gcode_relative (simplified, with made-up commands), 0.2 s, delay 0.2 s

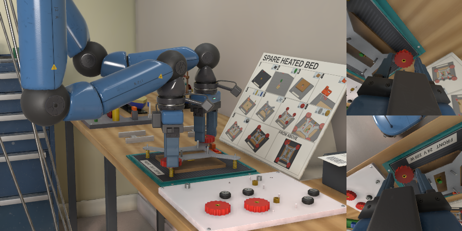R 366 -141 42, 0 0 -100, 29 96 0, 61. L 543 35 43, 0 0 -100, 80 60 0, 61. Base. Camera -97 -1289 405, 37 91 -20, 93 -38 0

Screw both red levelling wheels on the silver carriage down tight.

T1 G91 G1 X-0.1 Y0.0 Z-0.3 A0.1 B-0.1 C1.2 S60.5
T2 G91 G1 X0.0 Y0.0 Z0.0 A0.0 B0.0 C1.5 S60.6
